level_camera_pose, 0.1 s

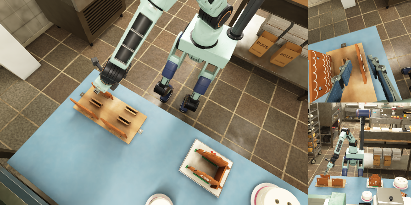R -227 710 381, -41 88 25, 53 1 85, 48. Base. Camera 819, 5 92 39, 100 -5 0
R443678345459588525553501585048 B500500500

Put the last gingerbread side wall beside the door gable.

R443678345459588525553501585025
